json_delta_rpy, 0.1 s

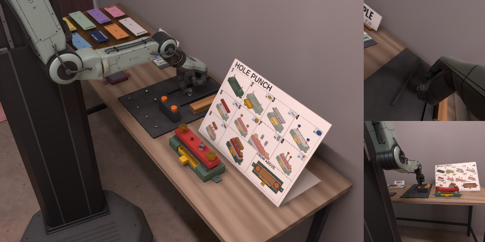R -45 516 34, 0 -1 -100, -18 98 -1, 13, tips 19 33 148, 21 79 150, 8 52 90, -13 49 79. Base. Camera 1073 6 921, -70 30 -65, 39 92 0

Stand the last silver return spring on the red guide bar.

{"arm": {"position": {"x": 0.0, "y": -0.2, "z": -2.4}}}
